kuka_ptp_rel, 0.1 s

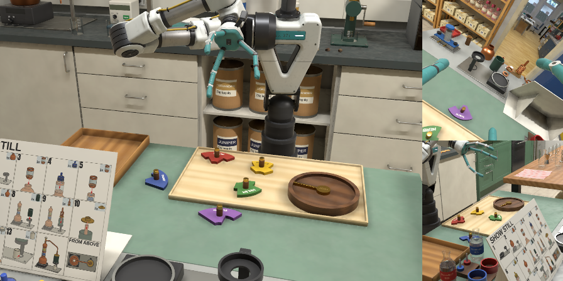R joints 94 64 -48 144 -126 97 -23, 546 -213 1127, 92 -4 -39, -4 -100 1, 160, tips 0 -86 200, 75 43 200, -75 43 200. Torso joints 249. Camera 1766 -174 1516, -90 -5 -43, -6 100 1

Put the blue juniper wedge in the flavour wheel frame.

PTP_REL {A1 2.22, A2 -2.03, A3 -3.37, A4 -1.17, A5 -0.37, A6 5.02, A7 2.23}
GRIP(142.6)
SET_thumb({thumb_x 0.0, thumb_y 4.5, thumb_z 0.0})
SET_index({index_x -4.2, index_y -2.0, index_z 0.0})
SET_middle({middle_x 4.2, middle_y -2.0, middle_z 0.0})
